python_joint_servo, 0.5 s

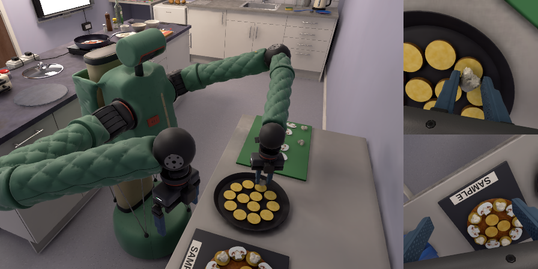R joints 136 71 -113 107 -70 105 -139, 642 -492 224, 0 0 -100, 8 100 0, 110. L joints 114 18 -108 98 111 -77 17, 729 -90 49, 0 0 -100, 84 54 0, 30. Torso joints 484. Camera 921 -825 775, -44 69 -58, 84 54 1
right.servo_j([2.374, 1.236, -1.973, 1.875, -1.226, 1.838, -2.424])
right.gripper.move(0.110)
left.servo_j([1.990, 0.315, -1.882, 1.717, 1.945, -1.352, 0.295])
left.gripper.move(0.030)
torso.move(0.484)

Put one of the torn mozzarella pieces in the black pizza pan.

left.servo_j([1.980, 0.312, -1.906, 1.731, 1.921, -1.317, 0.307])
left.gripper.move(0.045)
